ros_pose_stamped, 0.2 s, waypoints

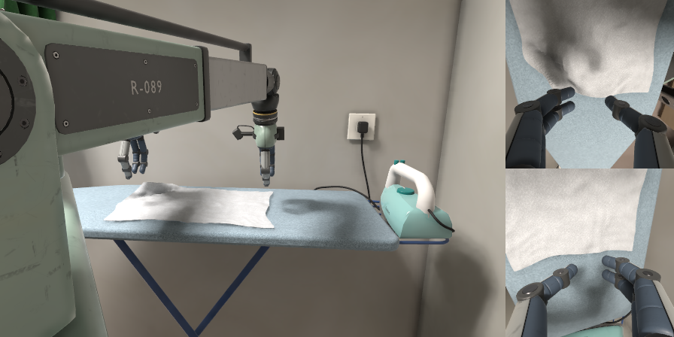R 606 327 971, 16 18 -97, 56 79 24, 35, tips 0 -27 146, 12 25 147, -12 25 147. L 311 542 972, 0 0 -100, -59 -81 0, 43, tips 0 31 145, 12 -29 146, -12 -29 146. Camera 134 -395 1182, 50 84 -22, 86 -51 1
right_pose: {position: {x: 0.6056, y: 0.3270, z: 0.9709}, orientation: {x: 0.302, y: 0.946, z: 0.110, w: 0.052}}
right_gripper: {position: 0.0351}
right_thumb: {thumb_x: 0.0000, thumb_y: -0.0267, thumb_z: 0.1456}
right_index: {index_x: 0.0115, index_y: 0.0255, index_z: 0.1467}
right_middle: {middle_x: -0.0115, middle_y: 0.0255, middle_z: 0.1467}
left_pose: {position: {x: 0.3109, y: 0.5423, z: 0.9722}, orientation: {x: 0.952, y: -0.308, z: 0.002, w: 0.001}}
left_gripper: {position: 0.0434}
left_thumb: {thumb_x: 0.0000, thumb_y: 0.0311, thumb_z: 0.1454}
left_index: {index_x: 0.0115, index_y: -0.0294, index_z: 0.1463}
left_middle: {middle_x: -0.0115, middle_y: -0.0295, middle_z: 0.1464}

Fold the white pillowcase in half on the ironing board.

right_pose: {position: {x: 0.5933, y: 0.3296, z: 0.9029}, orientation: {x: 0.300, y: 0.946, z: 0.109, w: 0.053}}
right_thumb: {thumb_x: 0.0000, thumb_y: -0.0267, thumb_z: 0.1458}
right_index: {index_x: 0.0115, index_y: 0.0254, index_z: 0.1467}
right_middle: {middle_x: -0.0115, middle_y: 0.0254, middle_z: 0.1467}
left_pose: {position: {x: 0.2992, y: 0.5539, z: 0.9102}, orientation: {x: 0.951, y: -0.309, z: 0.001, w: 0.001}}
left_gripper: {position: 0.0312}
left_thumb: {thumb_x: 0.0000, thumb_y: 0.0269, thumb_z: 0.1456}
left_index: {index_x: 0.0115, index_y: -0.0251, index_z: 0.1471}
left_middle: {middle_x: -0.0115, middle_y: -0.0252, middle_z: 0.1472}
